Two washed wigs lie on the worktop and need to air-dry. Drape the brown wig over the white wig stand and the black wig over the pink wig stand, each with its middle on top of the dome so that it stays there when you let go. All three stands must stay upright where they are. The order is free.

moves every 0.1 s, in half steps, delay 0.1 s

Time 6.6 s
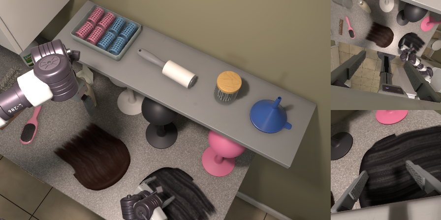C564 R492857334549574546568500427104e511800257 L431717364500600500587500450104e389658318

R500512500
R498512498
R498512498
R498514498
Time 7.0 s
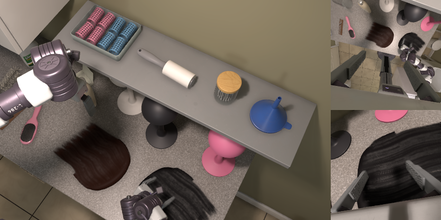C564 R492859334549574546569500427104e512798259 L430717364500600500587500450104e389658318

R498516498
R498496498
hold
hold
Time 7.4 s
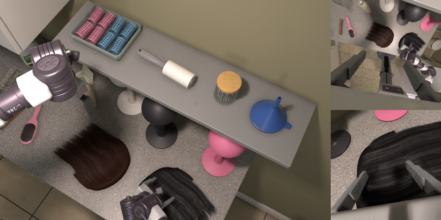C564 R492860334549573547568500427103e513797261 L430717364500600500587500450104e389658318

hold
hold
hold
R500506498500500500490
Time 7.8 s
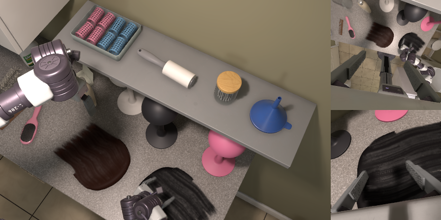C564 R492860334549574546569500427104e512798259 L431717364500600500587500450104e389658318

R502510500500500500490
R504512501498500500490
R502510500498500502490
R502508500498500502490
